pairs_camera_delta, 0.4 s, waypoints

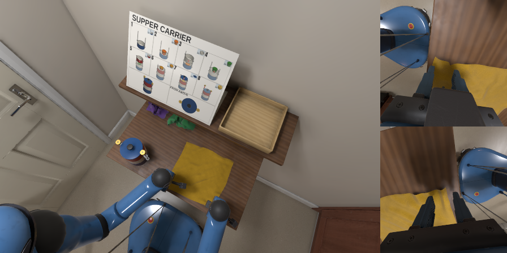R 114 398 908, 1 36 93, -47 82 -32, 40. L -113 287 954, 1 36 93, 47 -83 31, 40. Base. Camera 1037, 2 -40 -92

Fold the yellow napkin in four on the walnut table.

R: position x=+9 y=-15 z=+7 rotation rx=+0.0 ry=-0.1 rz=-0.2 grip=+4 | L: position x=+8 y=-14 z=+7 rotation rx=-0.3 ry=+0.0 rz=-0.2 grip=+4 | base forward=+0 left=+0 turn_left=+0.0
